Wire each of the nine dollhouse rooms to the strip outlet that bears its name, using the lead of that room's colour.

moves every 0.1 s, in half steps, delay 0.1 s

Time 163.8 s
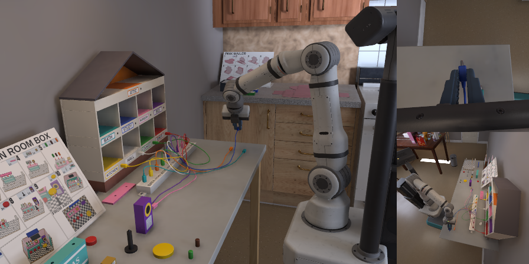C518 R541611618513582556597500476011e597529529

R416448428500456500500
R411454424500456500500
R411456424500454500500
R411456424499454502500
R411456425499454502500
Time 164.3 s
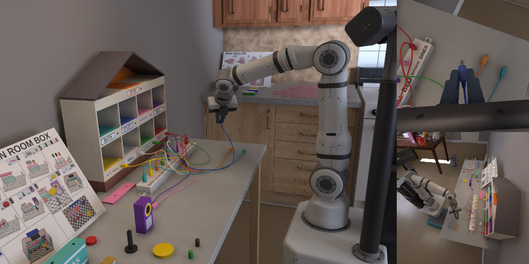C518 R519597598491582557599499517011e603528521

R405460427499456502500
R400468429500456500500
R395476436500454500500
R390484442498454499500
R385494449497454501500
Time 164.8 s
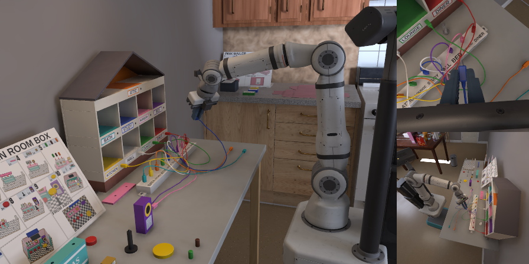C518 R491587578467582547582499558011e597529522

R380500455499456502500
R378504470499456502500
R376510484499454502500
R382516505499454502500
R394518517499456502500
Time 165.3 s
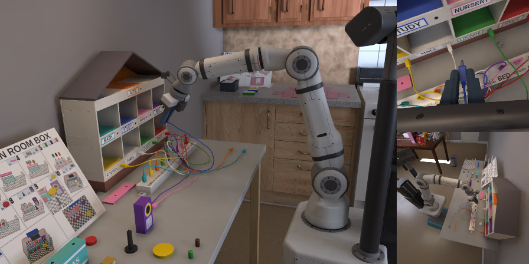C518 R462588571453582532555500583011e582532526

R419514521499464502500
R441512520501474503500
R470506513502486501500
R491504505500496500500
hold
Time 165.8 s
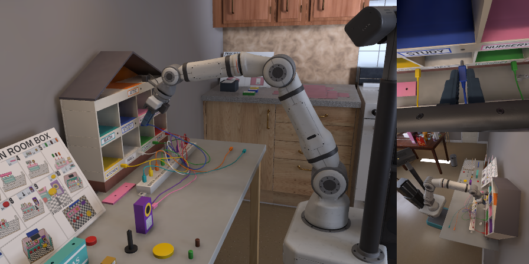C518 R446591575446582520534500594011e566539533

R502500501
hold
hold
hold
hold
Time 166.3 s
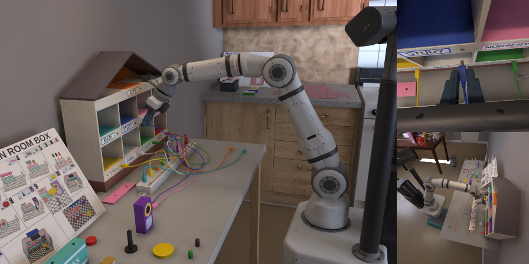C518 R446591575446582520534500594011e566539533

R493498506
R484496511
R482498512
R483498508
R482498507
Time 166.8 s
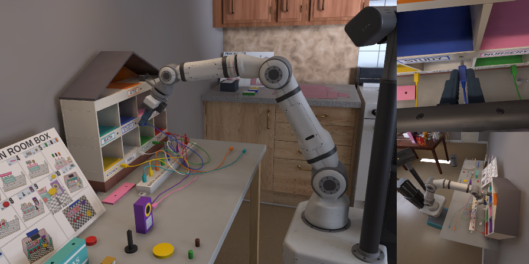C518 R444591577446582520534500594011e563540534

R480500506
R477500507
R476500509
R474500510
R476500509
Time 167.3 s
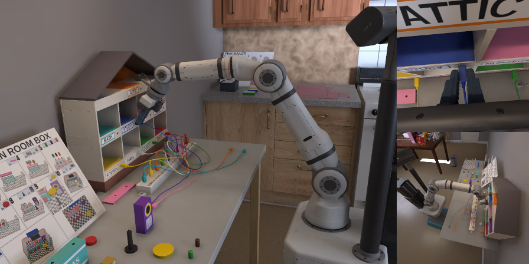C518 R440591578448583519534500594011e559543535

hold
hold
R489500504
R500500500
R503500499
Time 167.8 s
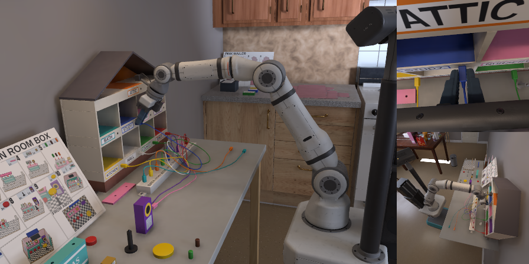C518 R440591578447583519534500594011e559543535

hold
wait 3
R502500501500500500510
R500500500500500500508
hold
hold
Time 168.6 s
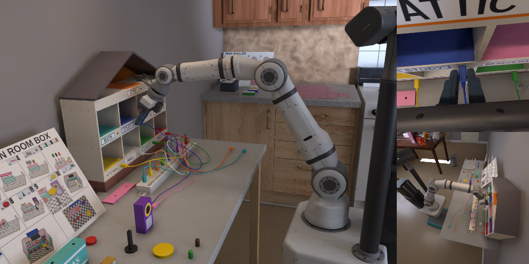C518 R440591578446582520534500594017e560542535

hold
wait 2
R520476494
R544454485500498500500
R578446473500490500500
R599460463500480500500
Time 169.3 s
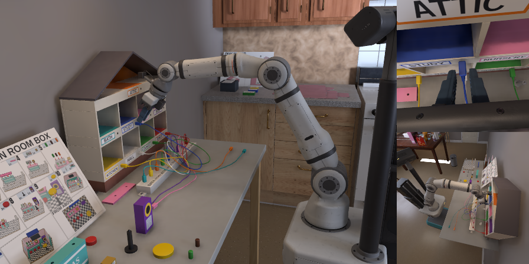C518 R445586576446582519533500594019e564540533

R612476455500470500500
R612488445498462499500
R589498423498460499500
R560500400498458499500
R522502381501458498500
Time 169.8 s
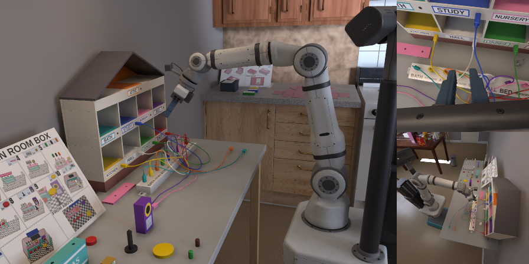C518 R472580560442581502503500600019e594529523

R491504378501458498500
R475504375499458497500
R470502375498458499500
R470502375498458499500
R468504374498460499500
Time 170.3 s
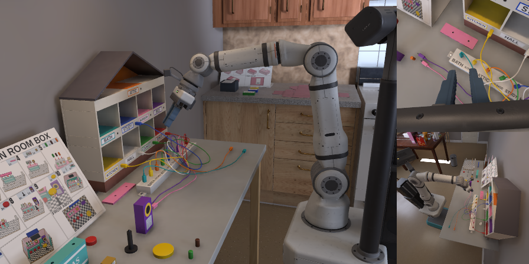C518 R470581531445582483470500595019e593529521

R467510376498460499500
R470520380500458500500
R475552399499458502500
R481586424497458501500
R488612458498458499500
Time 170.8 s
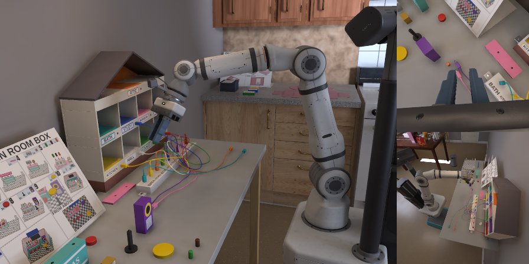C518 R463586500455582465437499578019e582532519

R495620482498460499500
R500618496500460500500
R502608501500460500500
R502584501500466500500
R502560501500476500500
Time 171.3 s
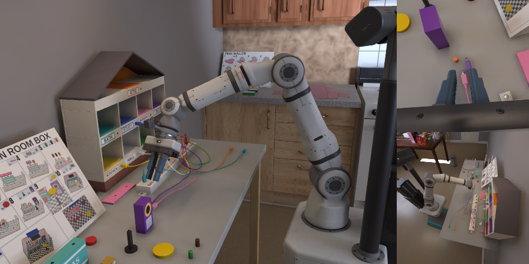C518 R461618495473582450412500547019e563539520

R502530501500488500500
R500510500500496500500
hold
hold
hold
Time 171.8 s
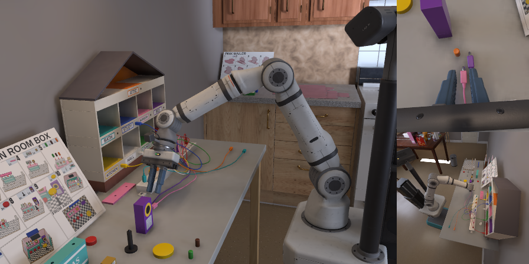C518 R461624495477582447408500540019e561540521

hold
R502518501500504500500
R502538501500506500500
R502546501
R500540500500502500500
R500530500
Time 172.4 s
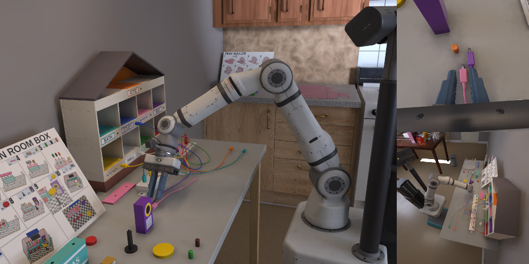C518 R462630495476582448409500542019e559541521

R500520500
R500510500
hold
R500502500
R502500501500500500481
